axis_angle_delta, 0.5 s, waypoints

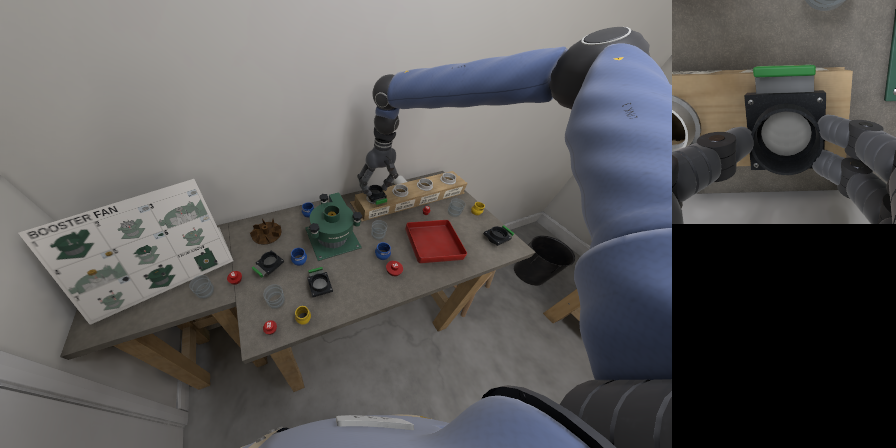R 884 -297 916, 0 1 -100, -10 99 1, 47, tips 0 -35 176, 15 35 178, -15 34 178. Base. Camera 137 -19 1536, 68 -11 -73, -16 -99 0

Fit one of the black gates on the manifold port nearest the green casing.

position: 0.0 0.0 -0.3; rotation: 0.70 -0.72 -0.03 0.1; gripper: 4.9; thumb: 0.0 -0.2 0.0; index: 0.0 0.2 0.0; middle: 0.0 0.2 0.0
base: 0.0 0.0 0.0
